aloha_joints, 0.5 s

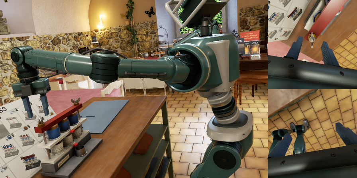R joints -28 116 18 125 102 -67 43, 349 -329 982, 0 0 -100, 0 -100 0, 110. L joints 120 65 -111 57 -83 101 116, 469 571 1109, 1 0 -100, -81 -59 0, 48. Torso joints 412. Base. Camera -255 984 1341, 56 -79 -25, -83 -55 -13
[2.089, 1.135, -1.942, 0.992, -1.446, 1.768, 2.032, 0.43, -0.491, 2.021, 0.314, 2.187, 1.785, -1.173, 0.751, 1.00, 0.412, 0.000, 0.000, 0.000]

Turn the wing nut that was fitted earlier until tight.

[2.039, 1.165, -1.946, 1.034, -1.444, 1.707, 2.273, 0.43, -0.491, 2.021, 0.314, 2.187, 1.785, -1.173, 0.751, 1.00, 0.413, 0.000, 0.000, 0.000]
